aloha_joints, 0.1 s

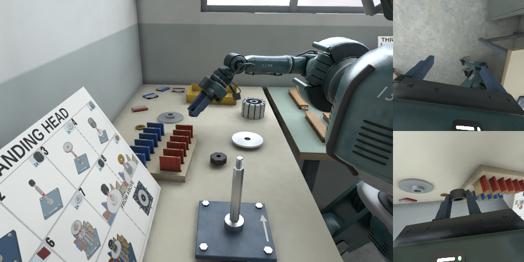R joints 112 117 -110 126 -95 51 -5, 374 -444 80, 68 17 -71, -24 97 0, 33. L joints 140 25 66 116 50 70 94, -3 561 175, -1 0 -100, 84 -54 -1, 110. Torso joints 282. Base. Camera 472 428 449, -11 -88 -45, -99 12 0
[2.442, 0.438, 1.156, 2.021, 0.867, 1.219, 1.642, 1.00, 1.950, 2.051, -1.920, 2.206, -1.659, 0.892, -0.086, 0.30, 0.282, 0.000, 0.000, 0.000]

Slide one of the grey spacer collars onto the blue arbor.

[2.442, 0.438, 1.156, 2.019, 0.866, 1.221, 1.643, 1.00, 1.980, 1.896, -1.923, 2.214, -1.534, 0.910, -0.172, 0.18, 0.282, 0.000, 0.000, 0.000]
